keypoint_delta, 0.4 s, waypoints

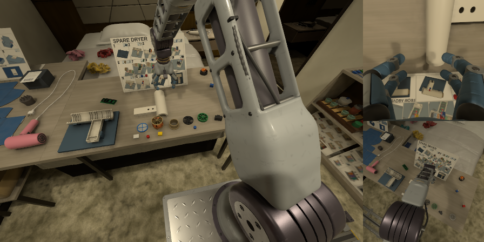R -92 461 632, -5 99 12, -98 -2 -19, 67, tips 19 -42 147, 18 42 146, -18 42 146, -18 -42 147. Base. Camera 559, 0 78 63, 100 0 0

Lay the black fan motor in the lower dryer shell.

R500500500504500501496500499t500500500i500500500m500500500r500500500 B500396499
